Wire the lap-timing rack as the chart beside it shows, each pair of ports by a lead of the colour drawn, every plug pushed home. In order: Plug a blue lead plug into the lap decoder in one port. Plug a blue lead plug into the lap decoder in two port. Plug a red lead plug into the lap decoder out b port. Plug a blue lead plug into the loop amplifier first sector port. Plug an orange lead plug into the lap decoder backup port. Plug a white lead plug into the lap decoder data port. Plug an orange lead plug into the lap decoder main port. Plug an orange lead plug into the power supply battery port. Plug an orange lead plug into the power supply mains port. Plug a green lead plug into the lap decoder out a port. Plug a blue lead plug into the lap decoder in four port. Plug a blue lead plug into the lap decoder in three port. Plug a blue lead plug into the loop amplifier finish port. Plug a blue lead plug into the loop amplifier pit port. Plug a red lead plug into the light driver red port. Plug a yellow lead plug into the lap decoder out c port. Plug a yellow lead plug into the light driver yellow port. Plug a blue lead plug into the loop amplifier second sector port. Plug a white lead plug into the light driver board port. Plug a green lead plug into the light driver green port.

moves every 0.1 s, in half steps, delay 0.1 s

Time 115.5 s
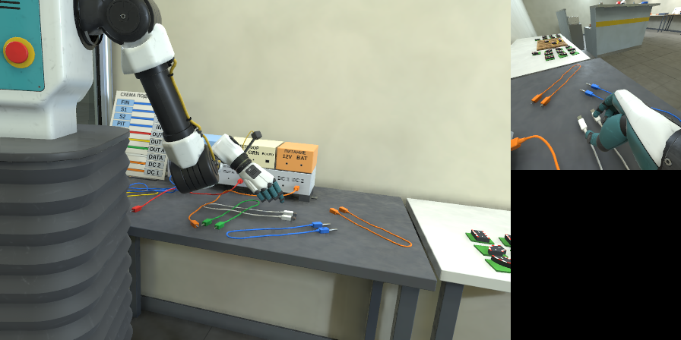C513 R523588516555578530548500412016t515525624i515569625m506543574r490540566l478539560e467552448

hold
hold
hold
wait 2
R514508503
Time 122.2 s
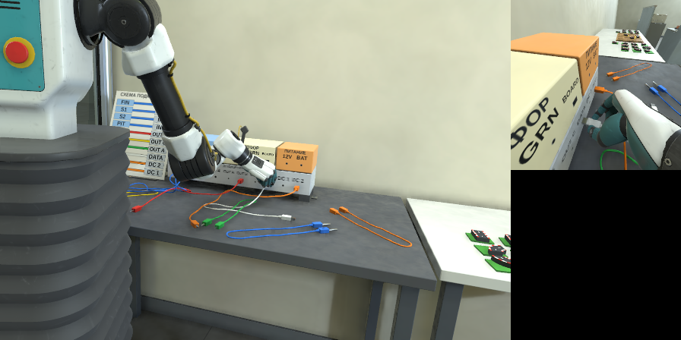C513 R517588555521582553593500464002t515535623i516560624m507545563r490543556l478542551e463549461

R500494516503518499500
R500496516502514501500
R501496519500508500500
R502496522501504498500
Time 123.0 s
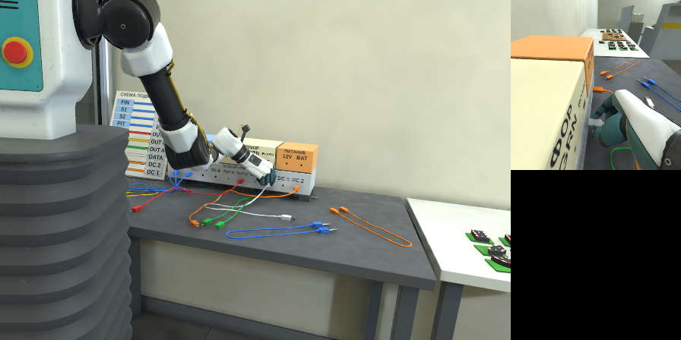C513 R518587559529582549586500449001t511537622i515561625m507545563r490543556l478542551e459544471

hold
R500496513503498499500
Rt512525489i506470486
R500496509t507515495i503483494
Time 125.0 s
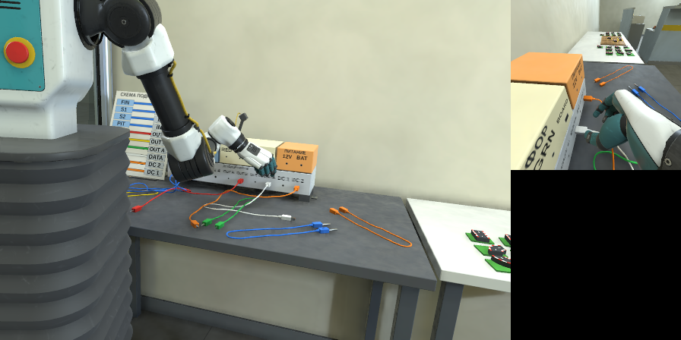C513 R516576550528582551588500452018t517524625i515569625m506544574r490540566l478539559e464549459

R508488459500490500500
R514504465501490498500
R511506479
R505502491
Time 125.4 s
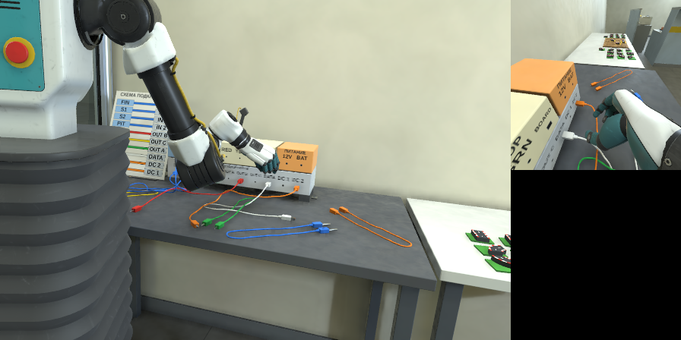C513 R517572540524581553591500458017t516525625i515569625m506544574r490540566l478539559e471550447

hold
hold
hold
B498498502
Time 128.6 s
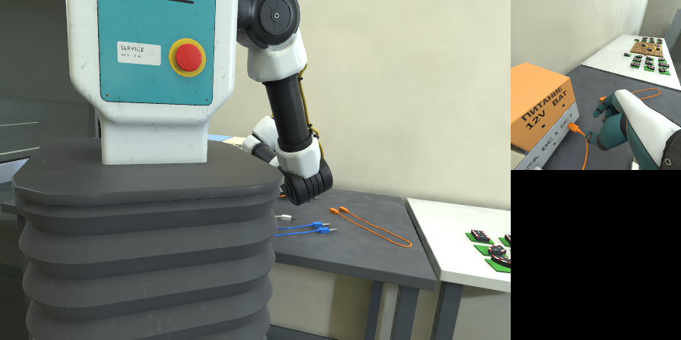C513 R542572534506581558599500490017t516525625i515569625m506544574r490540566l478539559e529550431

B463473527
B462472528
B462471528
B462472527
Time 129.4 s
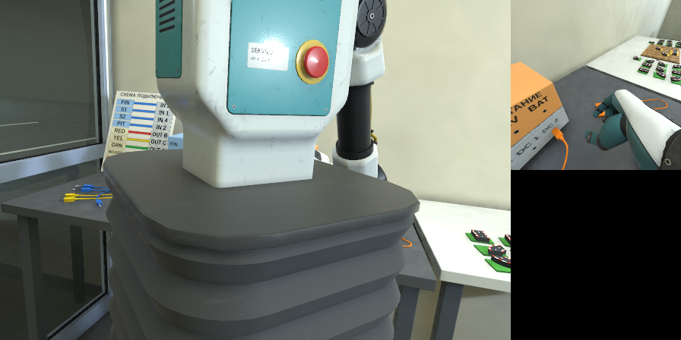C513 R551572527497581559600500505017t516525625i515569625m506544574r490540566l478539559e554550423

B477482517
B482487514
B487491510
B493495505
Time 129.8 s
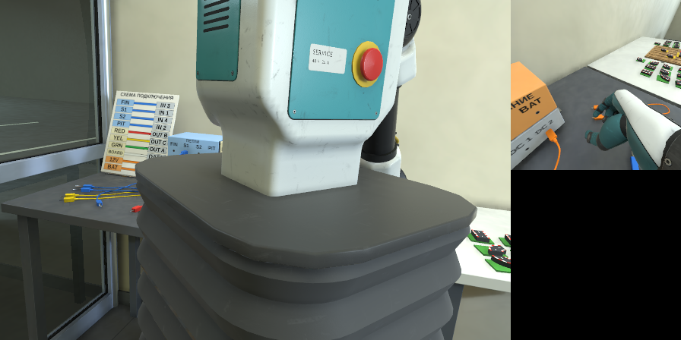C513 R555572524494581558599500511017t516525625i515569625m506544574r490540566l478539559e562550421

hold
hold
hold
hold
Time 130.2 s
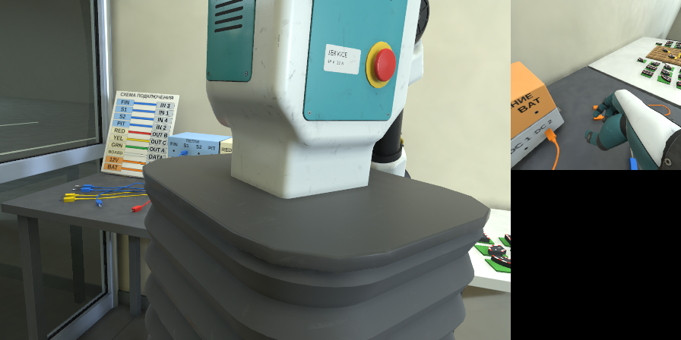C513 R555572524493581558599500512017t516525625i515569625m506544574r490540566l478539559e564550421

hold
hold
hold
hold
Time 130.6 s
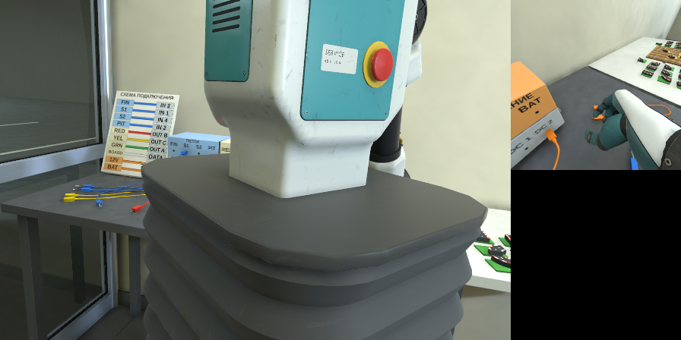C513 R555572524493581558599500512017t516525625i515569625m506544574r490540566l478539559e564550421

hold
R529518493502488501500
R559540486503474499500
R574548481504468500500
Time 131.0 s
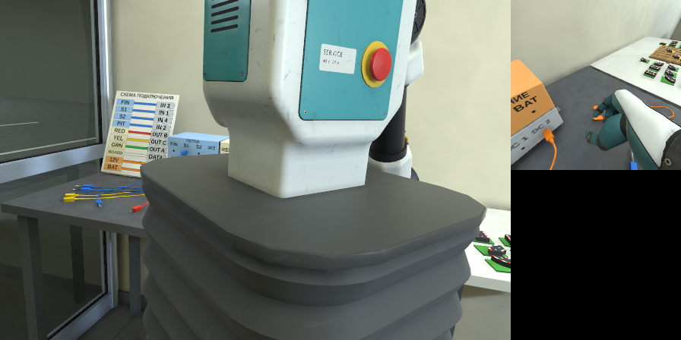C513 R557574524491581558599500515017t516525625i515569625m506544574r490540566l478539559e568549420

R570546479504466502500
R566546479504464502500
R558542481504466502500
R536526488502480501500
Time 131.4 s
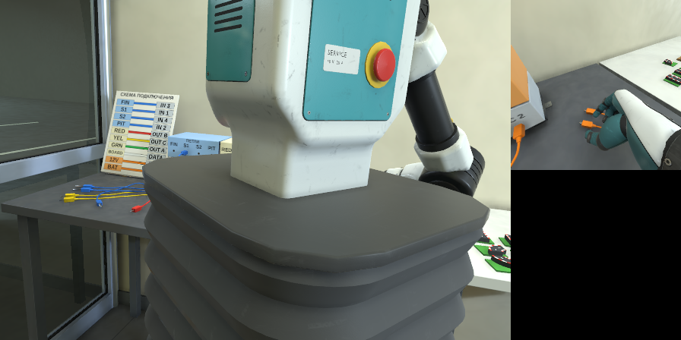C513 R571585520477579556593500538017t516525625i515569625m506544574r490540566l478539559e593539411

R513508493500492500500
R498498499
hold
hold
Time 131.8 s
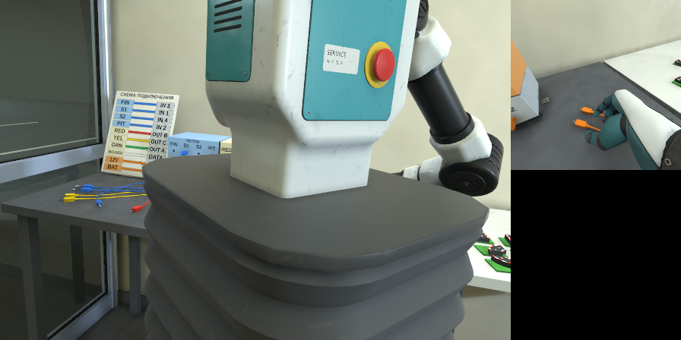C513 R576588518471579554588500547017t515525625i515569625m506544574r490540566l478539559e600533409

hold
R497508514500502500500
R493520530
R489526537500502500500
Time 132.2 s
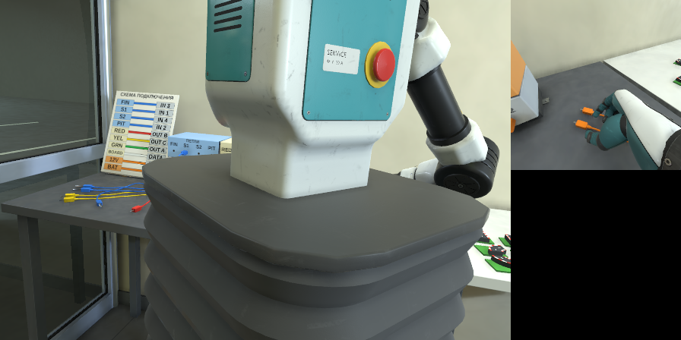C513 R576590520471579555589500546017t515525625i515569625m506544574r490540566l478539559e599534409

R490526536
R490526527
R491528516
R494524506
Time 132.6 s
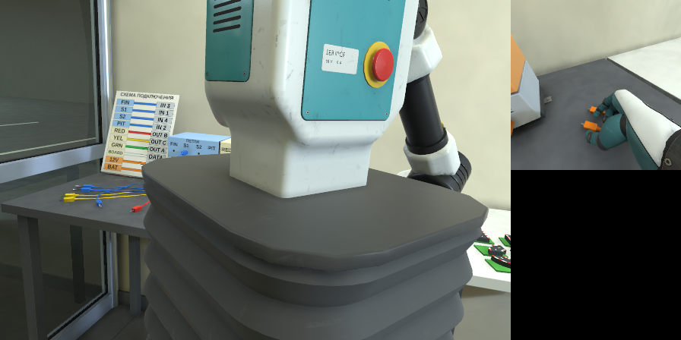C513 R574596527472579555589500546017t515525625i515569625m506544574r490540566l478539559e588541413

R497520501
R498510499
hold
hold
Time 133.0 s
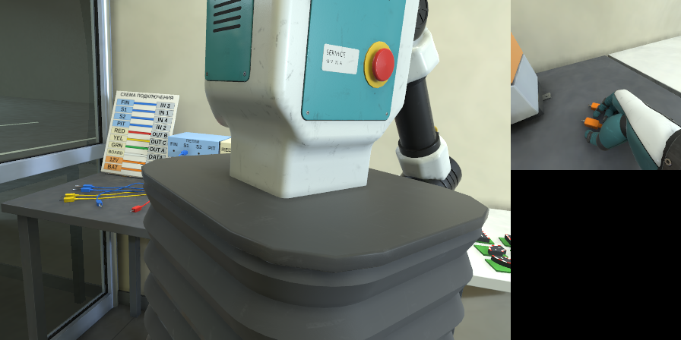C513 R574600528472579555589500546016t516525625i515569625m506544574r490540566l478539559e584544414

Rt499506500i500495500
hold
Rt499506500i500495500
Rt498506499i500495500
Rt498506499i500495500
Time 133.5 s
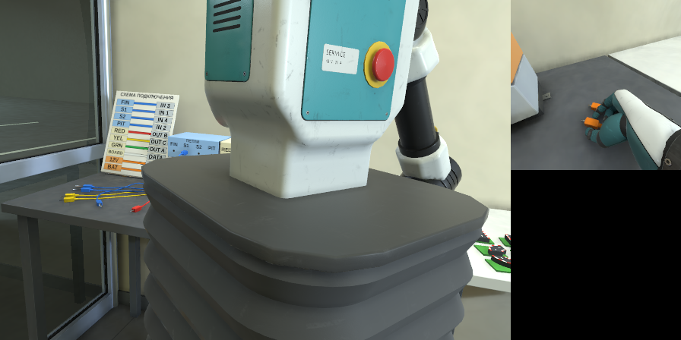C513 R574600528472579555589500546010t517529625i516566626m506544574r490540566l478539559e584544414

Rt498506500i500494500
Rt499500500i500497500
Rt500505498i501493498r500500499l501500499
Rt500511495i502487495m500500497r500500497l501500497
Rt501516494i503484494
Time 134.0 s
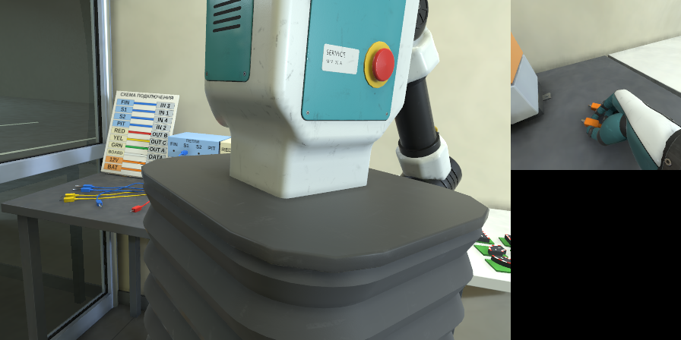C513 R574600528472579555589500546004t516533625i516561626m506544574r490540566l479539559e584544414

Ri502486495m500500497r500500497l501500497
Ri502486495m500500497r500500497
Rt500513496i501488496m500500497l500500498
Rt500515495i502487495m500500497r500500497l500500498
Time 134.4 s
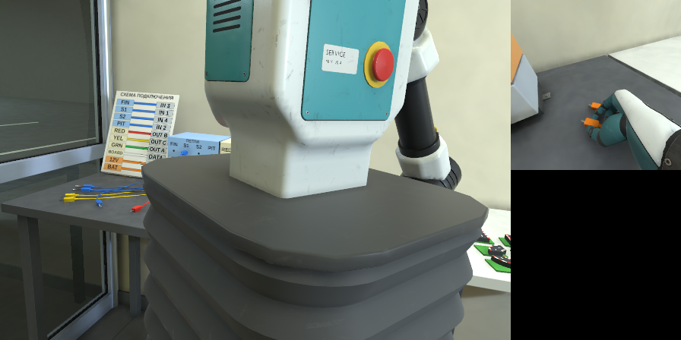C513 R574600528472579555589500546003t516534624i516559625m506544570r490540562l479539556e584544414

Ri502486495m500500497l500500498
R496482498500504500500t501520493i503482493m500500497r500501497l500501498
R492452498498510499500t501519493i503483493m500500497l500501498
R480434496498516499500t501513496i502489496m500500497r500501498
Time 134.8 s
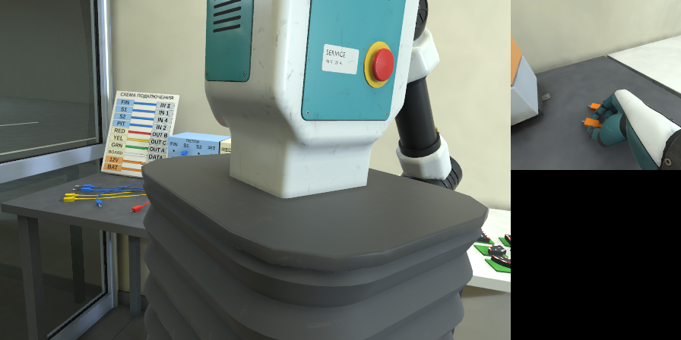C513 R574599527472579555590500544003t516534624i516559625m506544566r490540559l479540553e585544414

R463440489498526499500t501510497i501491497l500501499
R447452485498532499500t501512496i501488496m500501498r499501499l500501499
R433462482498534499500t501515495i501486495l500501499
R425470480498534499500t502517494i502484494r500501499
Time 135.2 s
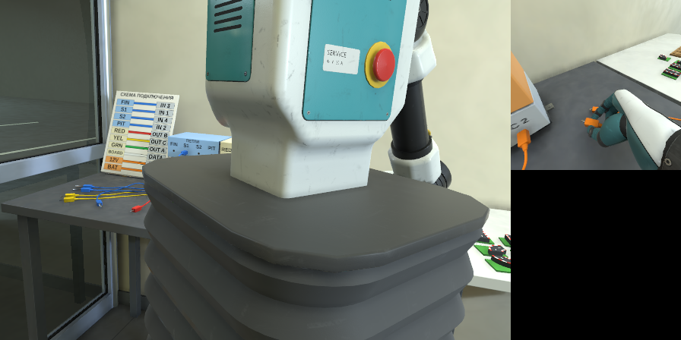C513 R568587526482580558596500529003t516534624i516560625m506545563r490541557l478541551e580546415

R420472480498536499500t502519493i503482493r500501499
R420474480498536499500t503521492i504480492
R421474478498534499500
R437478482498526499500t502520493r500501500
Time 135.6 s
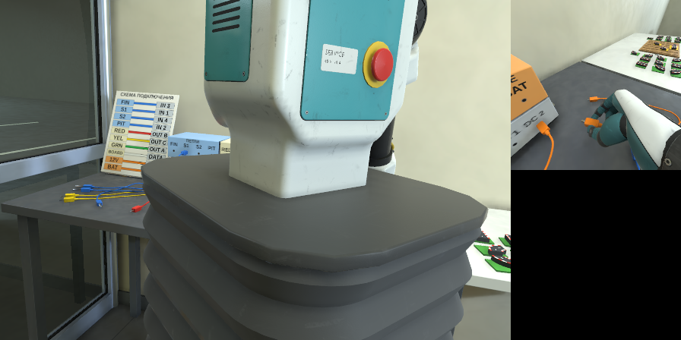C513 R553582522498580560600500504003t516535624i516560625m506545562r490542556l478542551e557553418

R466486491500514500500t502516494i501482493
Rt502514495i500484494
Rt502508498i499490497
Ri500491497
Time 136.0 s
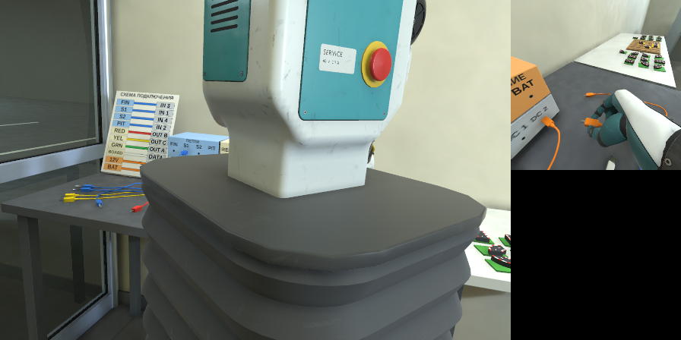C513 R545580520505581559600500491003t516535624i516560625m506545562r490543556l478542551e546553420

hold
hold
B502501499
B508504496
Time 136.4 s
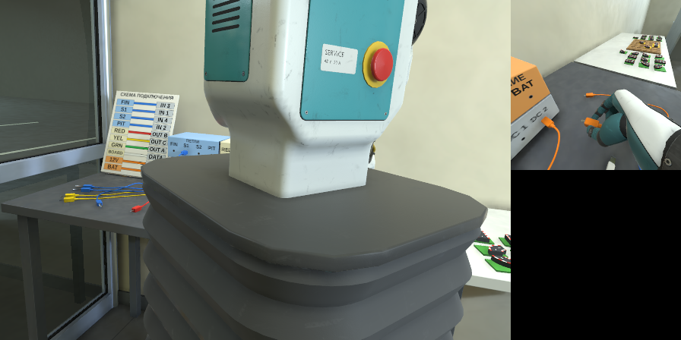C513 R545580520505581559600500491004t516534624i516560625m506545562r490543556l478542551e546553420

B516508491
B525513487
B534517483
B541520479
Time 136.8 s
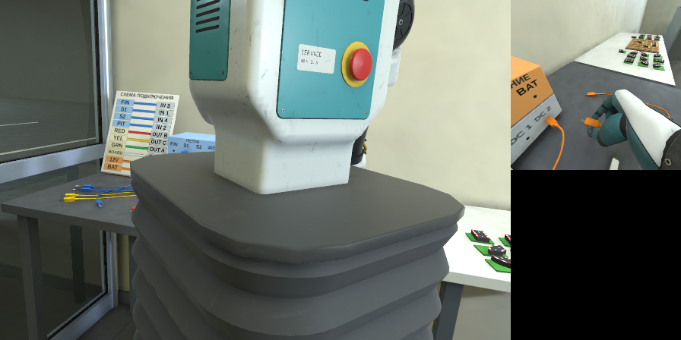C513 R542579523506580559599500489004t516534624i516560625m506545562r490543556l478542551e541553423

B545522477
B547523476
B547523475
B547523475
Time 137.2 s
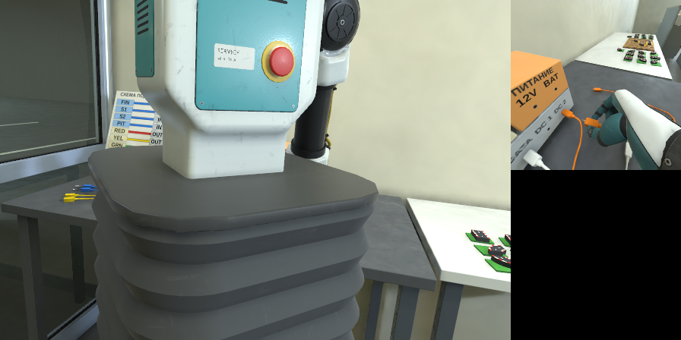C513 R534580531511581558598500482004t516534624i516560625m506545562r490543556l478542551e527553431

B543521478
B537518481
B531515484
B523512488
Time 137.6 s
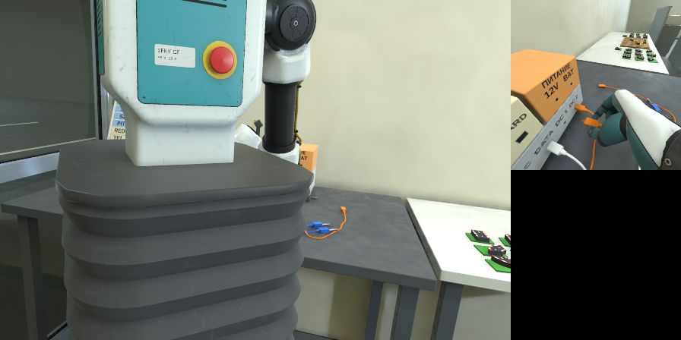C513 R528580539515581557597500476004t516534624i516560625m506545562r490543556l478542551e515553439

B513507493
hold
hold
hold
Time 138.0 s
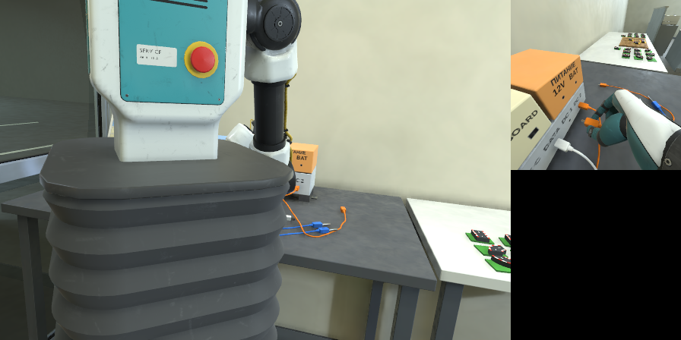C513 R527580541515581557597500474004t516534624i516560625m506545562r490543556l478542551e511553442

hold
hold
hold
hold
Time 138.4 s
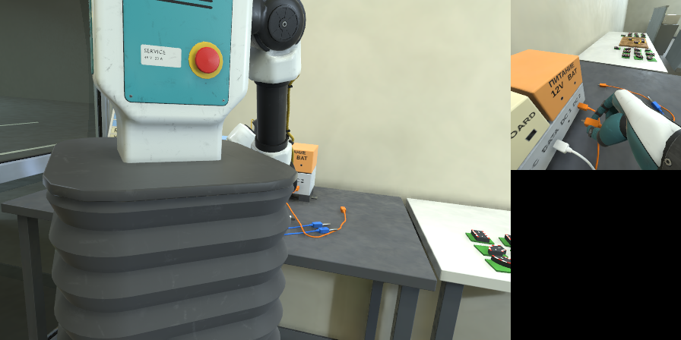C513 R527580541515581557597500474004t516534624i516560625m506545562r490543556l478542551e510553443

hold
hold
R504508502500502500500
R506522510500504500500
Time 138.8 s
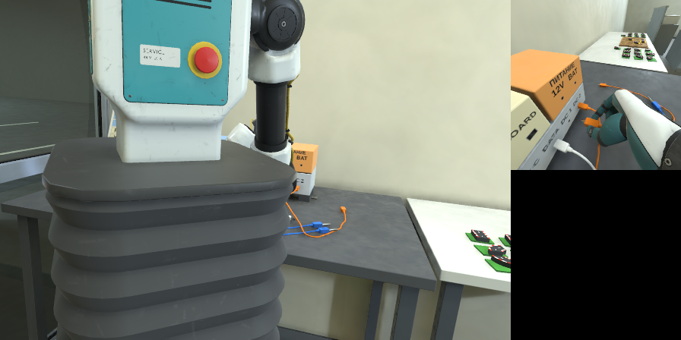C513 R527580541515581557597500474004t516534624i516560625m506545562r490543556l478542551e510553443

R508530523500504500500
R506528531500504500500
R504516522
Rt501512496i502489496
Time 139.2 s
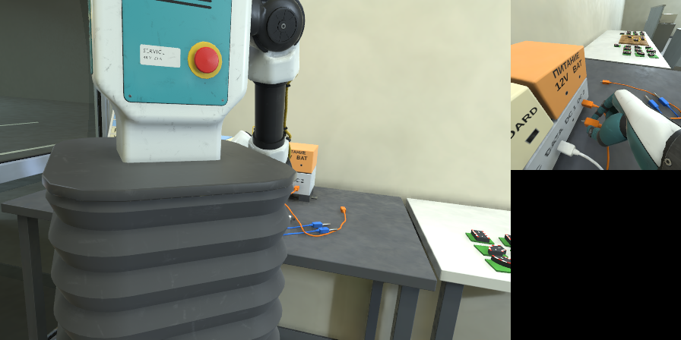C513 R529586546517581557596500471004t516534624i516560625m506545562r490543556l478542551e509551447

R499498497t501510497i502491497
hold
hold
R500500509500504500500i501491497
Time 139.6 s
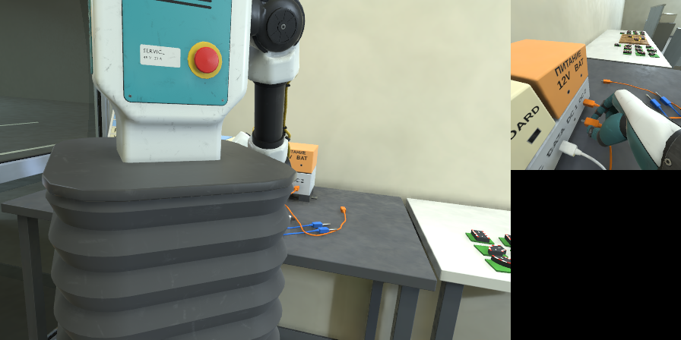C513 R529587547517581557596500471004t516534624i516561625m506545562r490543556l478542551e508551448

R499502518500506500500
R499500518500506500500
R501498512
R502496510
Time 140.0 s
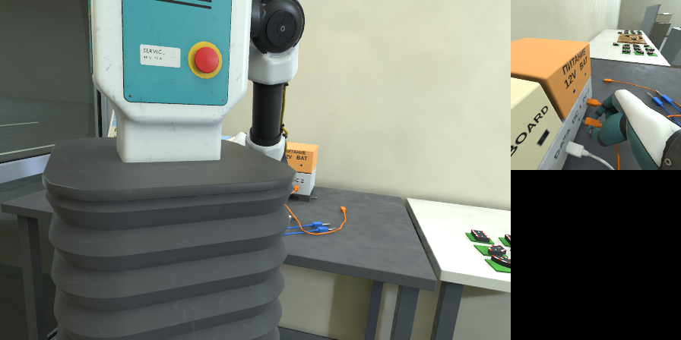C513 R529588550519581556595500468004t516534624i516561625m506545562r490543556l478542551e507549452

R503496506
R502496505500506500500
R501496507500512500500
Rt502510497i501490497
